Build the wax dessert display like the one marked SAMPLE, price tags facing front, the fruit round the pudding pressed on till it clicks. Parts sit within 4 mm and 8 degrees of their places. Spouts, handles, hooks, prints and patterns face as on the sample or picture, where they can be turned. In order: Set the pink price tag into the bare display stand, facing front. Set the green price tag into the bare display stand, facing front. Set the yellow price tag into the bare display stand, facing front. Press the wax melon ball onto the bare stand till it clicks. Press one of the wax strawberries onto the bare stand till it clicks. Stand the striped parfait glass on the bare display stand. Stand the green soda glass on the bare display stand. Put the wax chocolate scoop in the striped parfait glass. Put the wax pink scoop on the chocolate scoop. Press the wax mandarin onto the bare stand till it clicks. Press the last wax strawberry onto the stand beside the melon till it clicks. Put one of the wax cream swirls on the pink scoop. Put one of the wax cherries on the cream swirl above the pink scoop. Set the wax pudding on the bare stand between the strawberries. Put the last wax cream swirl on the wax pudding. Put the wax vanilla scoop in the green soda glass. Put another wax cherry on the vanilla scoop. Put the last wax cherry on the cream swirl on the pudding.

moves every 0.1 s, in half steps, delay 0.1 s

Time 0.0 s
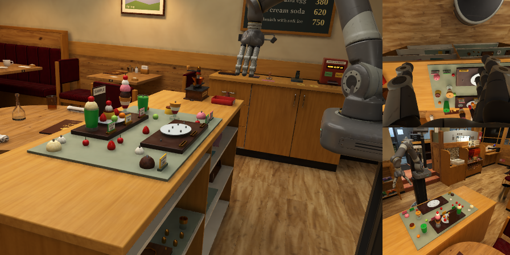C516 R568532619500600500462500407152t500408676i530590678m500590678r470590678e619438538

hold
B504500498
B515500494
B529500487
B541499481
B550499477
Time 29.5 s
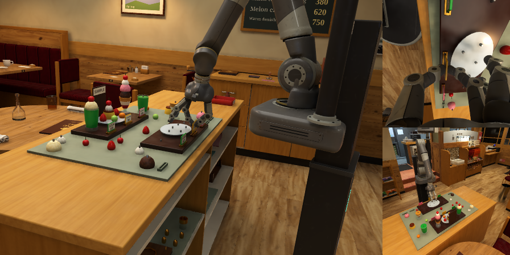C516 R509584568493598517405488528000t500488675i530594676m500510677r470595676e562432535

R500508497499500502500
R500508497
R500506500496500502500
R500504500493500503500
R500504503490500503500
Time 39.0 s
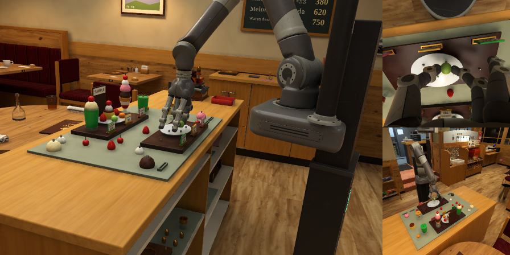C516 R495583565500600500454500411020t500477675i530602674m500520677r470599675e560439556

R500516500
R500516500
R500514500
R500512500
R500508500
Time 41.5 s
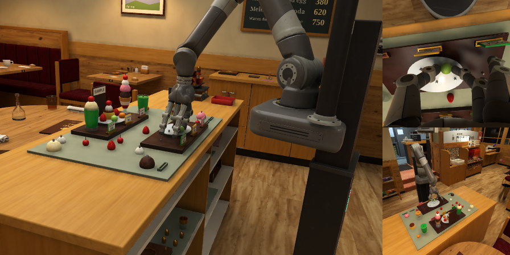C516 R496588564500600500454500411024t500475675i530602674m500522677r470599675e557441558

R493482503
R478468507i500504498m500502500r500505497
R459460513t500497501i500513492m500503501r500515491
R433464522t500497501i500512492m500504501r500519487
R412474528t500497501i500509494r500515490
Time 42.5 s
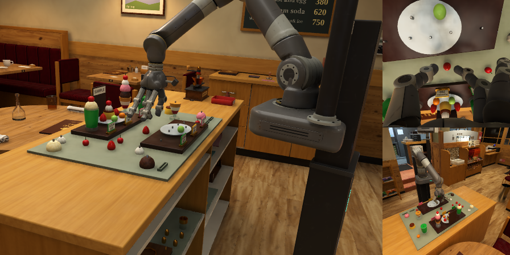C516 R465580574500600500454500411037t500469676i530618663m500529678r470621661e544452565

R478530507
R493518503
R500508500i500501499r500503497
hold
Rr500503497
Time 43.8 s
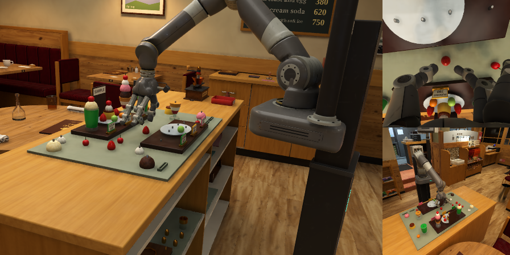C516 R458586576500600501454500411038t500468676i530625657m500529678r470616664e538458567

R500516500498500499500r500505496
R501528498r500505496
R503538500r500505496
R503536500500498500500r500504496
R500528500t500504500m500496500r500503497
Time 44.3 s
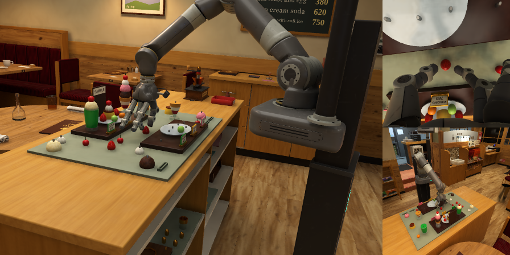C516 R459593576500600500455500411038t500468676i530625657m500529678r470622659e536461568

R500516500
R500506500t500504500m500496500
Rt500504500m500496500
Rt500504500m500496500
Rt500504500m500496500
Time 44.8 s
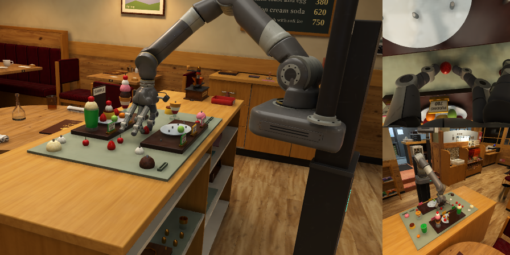C516 R459596576500600500455500411028t500473676i530625657m500524678r470624657e534464569

Rt500504500m500496500
Rt500504500m500495500
Rt500507498i500497502m500488496r500497502
Rt500515494i500493506m500475489r500493506
Rt500522490i500493506m500466482r500492506
Rt500522490i500492506m500467483r500492506
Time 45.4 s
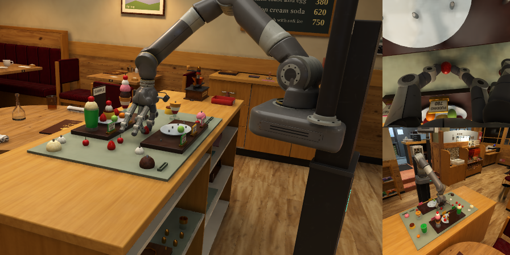C516 R459596576500600500455500411020t500477676i530622659m500520678r470621659e534464569

Rt500523490i500492506m500466483r500492506
Ri500492505r500492505
R502492501500502500500i500492505r500492505
R506480502i500492505r500492505
R517466507500508500500i500492505r500492505
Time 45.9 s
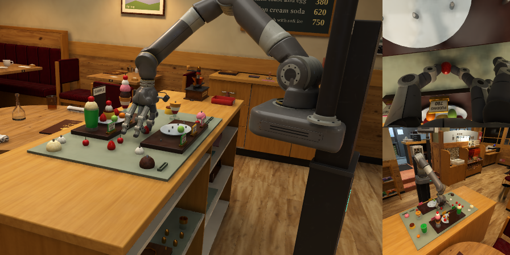C516 R459595576500600500454500411018t500478675i530609668m500519677r470609668e534463569

R531454515500516500500i500492505r500492504
R552450527500524500500i500491504r500492504
R569452534500532500500i500493504r500493504
R580458539500538500500
R582468540498538499500
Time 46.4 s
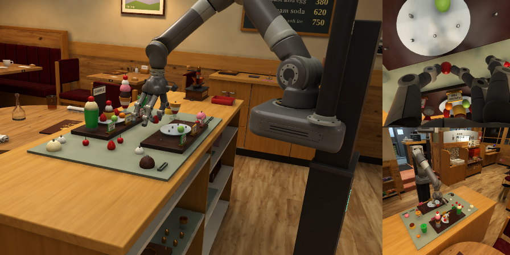C516 R470583582500600500439500421018t500478675i530597675m500519677r470597675e546452566

R576482539498536499500
R563496532500530500500
R544508521501520498500
R528514512500512497500
R511512508498506499500
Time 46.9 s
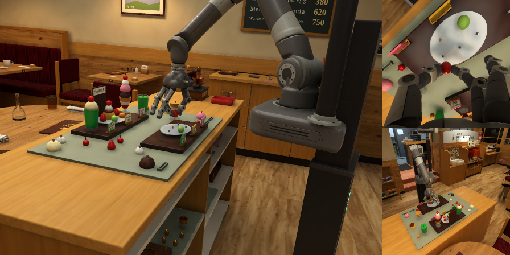C516 R489580591499600500418499443018t500478675i530595676m500519677r470595677e558444564

R503506502
hold
hold
hold
hold
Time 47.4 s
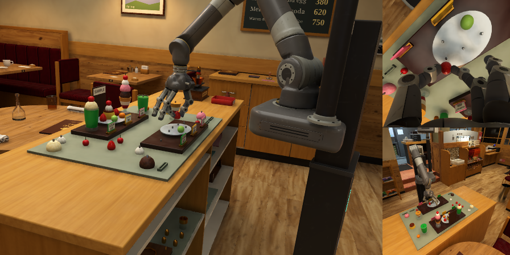C516 R490581592500600499416499445018t500478675i530595676m500519677r470595677e558445565

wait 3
R503502495502500501500
R508504489504502501500
R509506487
R505508489502500501500
R505512493
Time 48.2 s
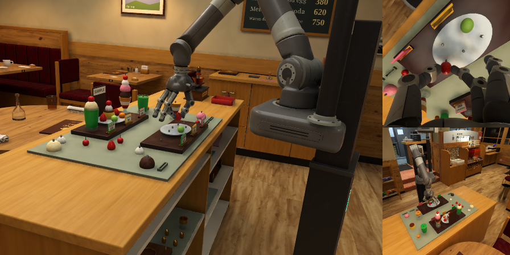C516 R491582590499600501416500446018t500478675i530595676m500519677r470595677e558444563

R502514497502500501500
R501516498
R500518500
R500516500
R500512500
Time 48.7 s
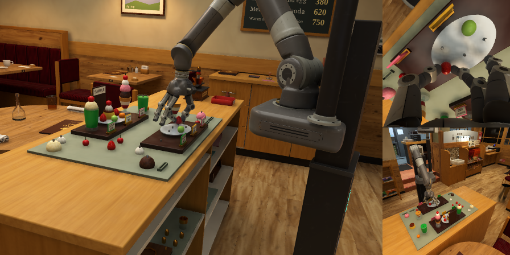C516 R492586589499600502416500446018t500478675i530595676m500519677r470595677e556445564

R500506500
hold
hold
R500512500
R500520500
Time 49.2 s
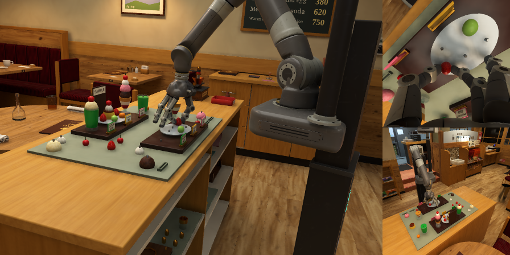C516 R492588589499600502416500446018t500478675i530595676m500519677r470595677e555446564

R500524500
R500530500
R501532498
hold
R501526498
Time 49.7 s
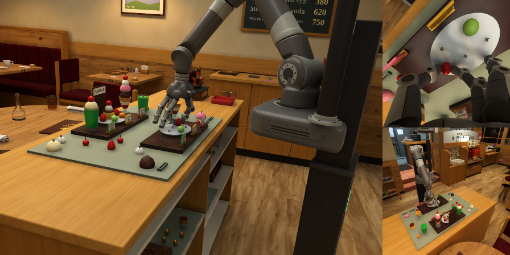C516 R492589589498600503416500446018t500478674i530595676m500520676r470595677e555446565

R501518498
R501510498
R501504498
hold
hold
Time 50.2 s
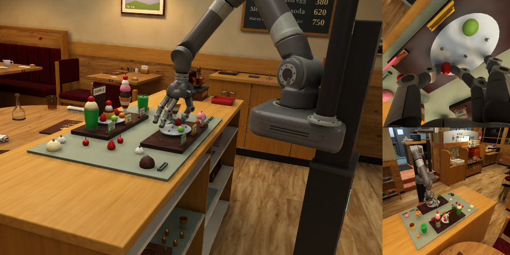C516 R492588589498600502416500446018t500478674i530595676m500519676r470595677e555446564

R500502500t500517494m500474489
R500500500t500506498m500491497
Rt500499500m500501500
R502500501t500498500m500502500
R500492503t500497500m500503500
R500480507500502500500t500496500m500503500
R497466522500506500500t500495500i500514492m500506500r500515492
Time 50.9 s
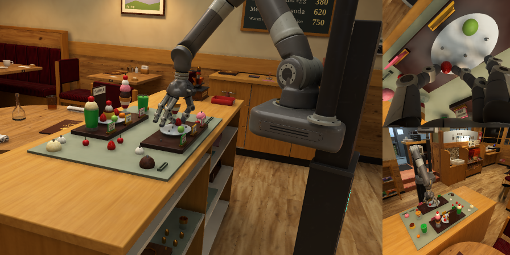C516 R492587589499600502416500446025t500475675i530595676m500523677r470595677e556445564

R494454540498508499500t500495501i500521488m500506501r500522487
R491448565498512499500t500488501i500520487m500513501r500522486
R489448585500516500500t500483501i500513491m500516501r500514490
R488452597500518500500i500509492r500509492
R488458604498520499500i500510491r500506495
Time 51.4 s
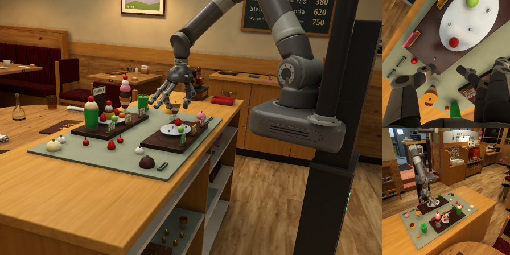C516 R490573606499600502410500456055t500460676i530616665m500538678r470620661e559444565

R488468607498522499500m500503500
R487476606500522500500i500505496r500502498
R488490597500518500500i500505496e485544546
R488504580500516500500i500505496r500501499e484544543
R494516554500510500500r500504496e486534530
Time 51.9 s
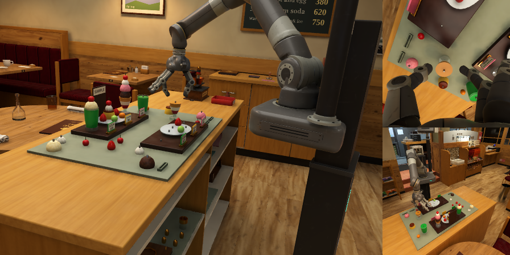C516 R486567634500600500403500474065t500455676i530623659m500543678r470621660e556454576

R498522528503504500500e490522518
R499516509503502500500
R499506502
hold
hold
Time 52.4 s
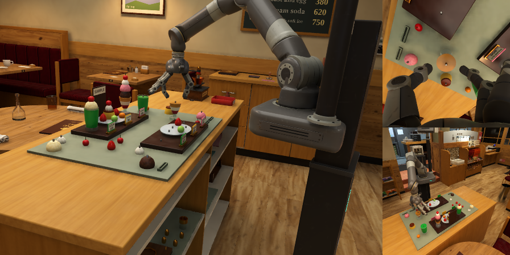C516 R486570640500600501402501478065t500455676i530625657m500543678r470622659e554460581

hold
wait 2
R500508500
R500518500499500502500
R498534499
R497544500
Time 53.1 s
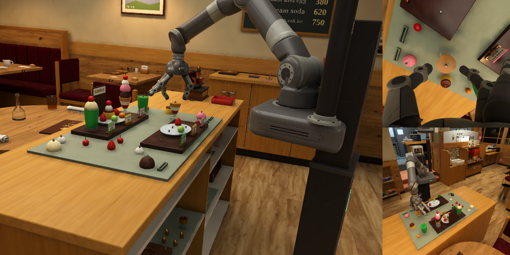C516 R486573640500600500402500478065t500455676i530625657m500543678r470622659e554461582

R497542500
R500532500t500504500m500496500r500503497
R501518498t500505500m500495500
Rt500505500m500495500
R500502500t500505500m500495500r500503497
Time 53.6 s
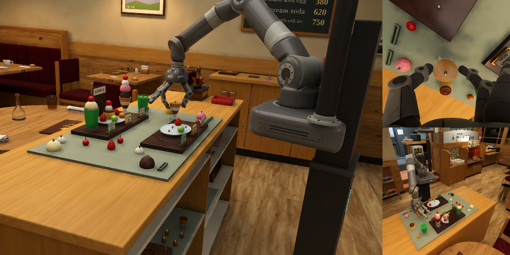C516 R485582640500600500402500478059t500458676i530625657m500539678r470621660e552465585

Rt500505500m500495500
R500500500t500505500m500495500
Rt500501500m500495500
Rt500503499i500499501m500496499
Rt500507498i500496504m500490497r500501499
Rt500512497i500493506m500483495r500497502
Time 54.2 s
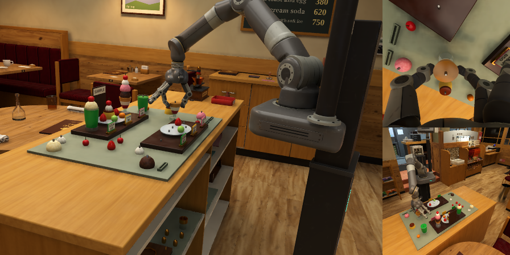C516 R485582640500600500402500478049t500462676i530625657m500534678r470621661e552465585

Rt500513497i500493506m500482495r500494505
R500496500i500492506r500493505
R501490498i500492506m500482495r500495503
R503480492i500492506r500496503
R511468478i500492505r500494504
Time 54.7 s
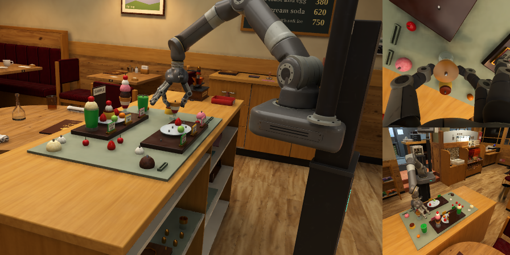C516 R486581639500600500402500478047t500463676i530613666m500533678r470610669e552464584

R518458464i500492505r500494504
R529454442r500498501
R535458427i500494503r500499501
R535470427
R530484436i500495502r500498501
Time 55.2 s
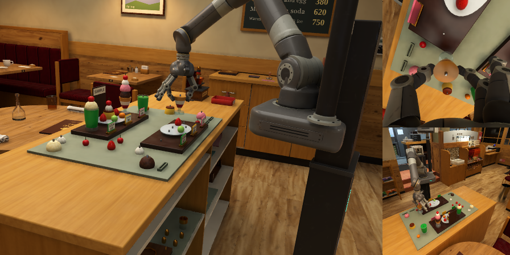C516 R492570625499600501402499478047t500463676i530602673m500533678r470606671e559451575

R522500455i500495502r500502499
R514512473i500495502r500502498
R505512489i500496502r500500499
R501506496
Rr500494503
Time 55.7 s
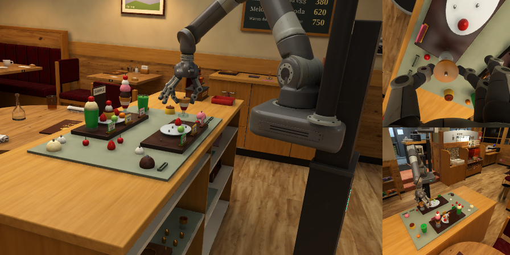C516 R497571616500600501403500478047t500463676i530595676m500533678r470605671e562445568

Rr500492504
hold
Rr500494503
hold
hold
hold
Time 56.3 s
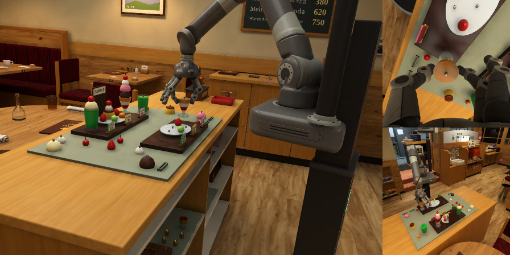C516 R497571616500600500402500478047t500463676i530595676m500533678r470595676e562445568

R504500488
R506502475
R507506469
R507508473
R504512483499500502500
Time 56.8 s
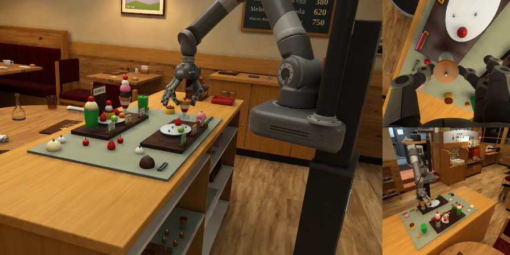C516 R498573611500600500402500478047t500463676i530595676m500533678r470595676e563444566

R502514494
R501516498
R500516500
R500514500
R500510500
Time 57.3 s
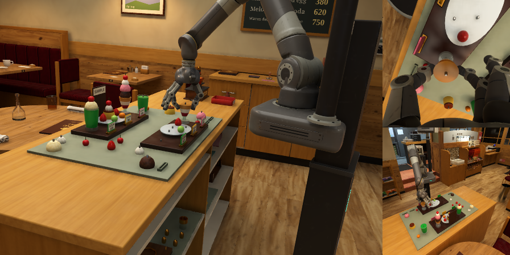C516 R498577609499600500402499478047t500463676i530595676m500533678r470595676e562444567

hold
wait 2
Rt500509498m500486497
Rt500503499m500495499
Rt500499500m500501500
R500498500t500498500m500502500
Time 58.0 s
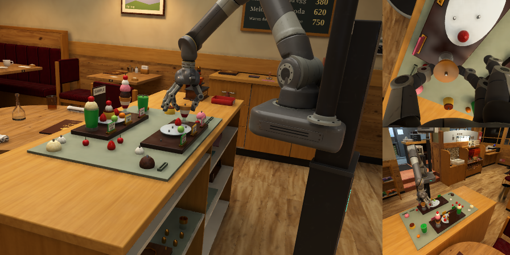C516 R498578609499600500402499478048t500463676i530595676m500534678r470595676e562445567

R500490500t500497500m500503500
R497478505t500496500m500504500
R487462518503500500500t500492500i500515492m500508500r500514492
R476450534504500501500t500494500i500517491m500505500r500517491
R462450554507502500500t500494500i500519488m500505500r500522486
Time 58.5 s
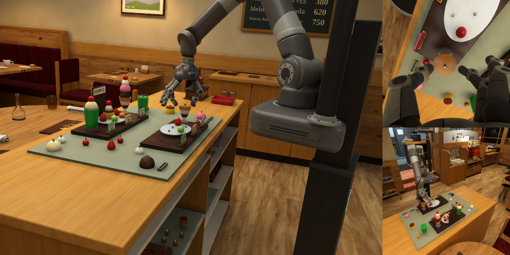C516 R496571612499600501403499478062t500456676i530602673m500541678r470602673e562444566

R450456575510504502500t500498500i500515489m500502500r500516489
R440466585512502504500i500512490r500511491
R438474588513502502500i500508493r500507494
R436482592513502502500i500505496
R434488593513502502500r500505496
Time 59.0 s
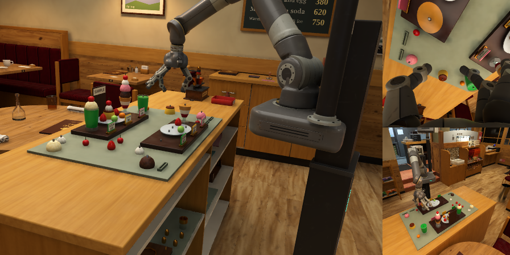C516 R481561634497599511402499480067t500453676i530622658m500544678r470621661e556450571

R436498594513504502500
R437506590515504503500r500502498
R444516580514502505500r500501499
R453524567512500504500
R468528546
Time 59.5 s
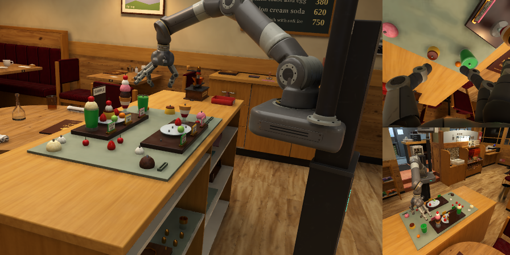C516 R464562659496597522401500483067t500453676i530624657m500544678r470624657e541468580

R481528523506500502500
R495518511
hold
hold
hold
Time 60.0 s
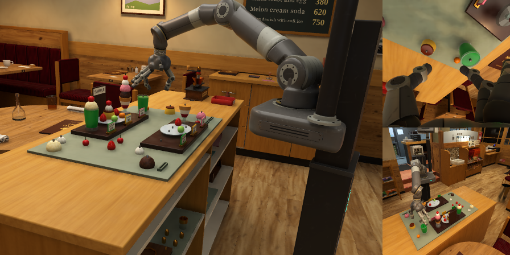C516 R461567664495597525401500483067t500453676i530624657m500544678r470625657e536477583

B501500501
B509500507
B521500516
R493504500 B529500520
B526500517
